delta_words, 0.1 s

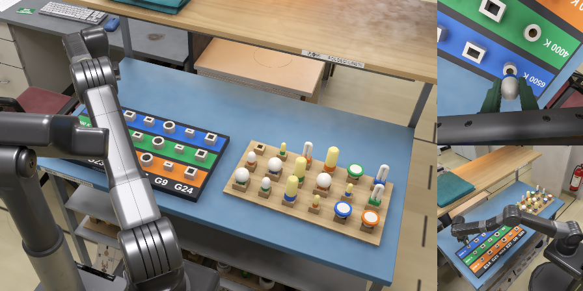R -375 1034 1268, 0 100 0, -98 0 -21, 25. Base. Camera 1997, 1 71 70, 100 -1 0

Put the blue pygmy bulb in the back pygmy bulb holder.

R down 12 near 1 close 25 B500500500
